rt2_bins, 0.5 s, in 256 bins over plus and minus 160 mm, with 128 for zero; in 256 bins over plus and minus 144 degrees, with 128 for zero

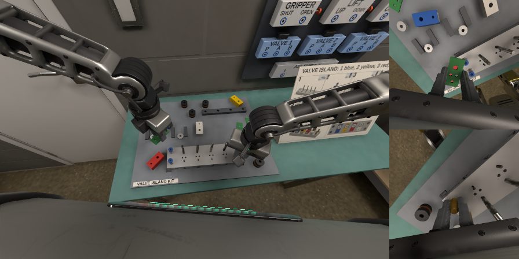R 297 -147 876, 0 0 -100, 37 93 0, 16. L 317 135 964, 0 0 -100, -55 -83 0, 27. Base. Head 4 57. Camera 110 4 1329, 54 4 -84, 7 -100 0

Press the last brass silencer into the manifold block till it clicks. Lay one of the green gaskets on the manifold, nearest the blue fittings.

0 128 128 139 128 128 128 183 124 117 127 128 128 135 216 128 128 128 128 128
